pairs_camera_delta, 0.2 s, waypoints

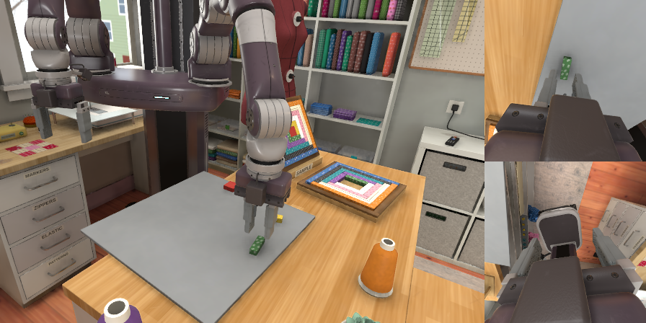R -425 -65 743, -5 91 41, -99 -11 11, 94. L 34 131 611, -5 91 42, -91 -21 36, 31. Base. Camera 1130, 5 -91 -41

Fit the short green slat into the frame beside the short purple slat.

R: position x=+0 y=+0 z=+0 | L: position x=-1 y=+12 z=+4 rotation rx=-0.5 ry=-0.2 rz=+0.4 | base forward=+0 left=+0 turn_left=+0.0
